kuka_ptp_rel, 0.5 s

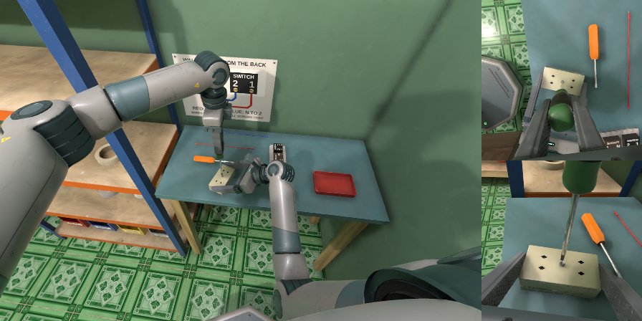R joints 9 -9 13 103 36 -81 121, 633 -107 32, 56 60 -58, 73 -68 0, 109. L joints 82 0 -86 73 -99 92 -39, 633 -105 206, 0 0 -100, 93 -37 0, 29. Torso joints 802. Base. Head -17 49. Camera 130 -24 724, 62 -19 -76, -29 -96 0

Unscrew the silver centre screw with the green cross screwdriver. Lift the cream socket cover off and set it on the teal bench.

R: GRIP(99.1)
L: PTP_REL {A1 1.45, A2 0.23, A3 -2.37, A4 0.10, A5 2.19, A6 -1.90, A7 -55.83}
L: GRIP(18.8)
